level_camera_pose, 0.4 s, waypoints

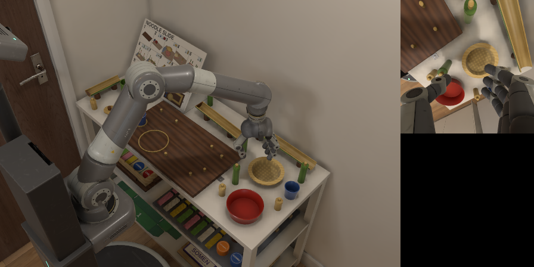R 206 1212 1091, 6 100 -3, 98 -5 17, 72, tips 0 -49 176, 30 46 178, 0 47 178, -30 46 178. Base. Camera 1371, 0 71 70, 100 0 0
R551803523506600497598495517072t500500500i500500500m500500500r500500500 B500500500

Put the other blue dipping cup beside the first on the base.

R581805504505600498598495480073t500499499m500501500
